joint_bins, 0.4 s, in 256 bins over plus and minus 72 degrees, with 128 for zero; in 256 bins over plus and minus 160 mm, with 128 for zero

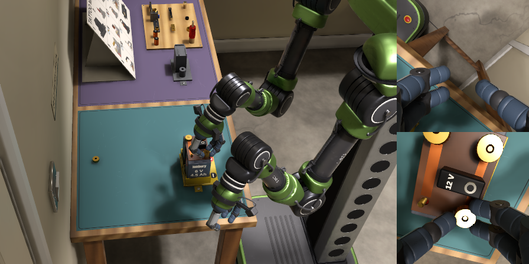R joints -43 16 121 -12 -98 -167, 441 80 128, 0 0 -100, -92 -40 0, 12, tips 0 -15 144, 12 15 146, -12 13 146. L joints 15 11 139 -17 -111 -167, 440 349 173, 0 0 -100, 77 64 0, 25, tips 0 21 145, 12 -21 147, -12 -20 147. Torso joints 589. Base. Camera 678 1079 1365, -14 -65 -75, -99 14 6

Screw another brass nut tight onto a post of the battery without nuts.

120 135 117 85 106 179 0 128 125 130 128 129 129 128 130 129 128 128 128 128 128 128 50 128 128 128 128 128 128 128 128 128 128 128 128 128
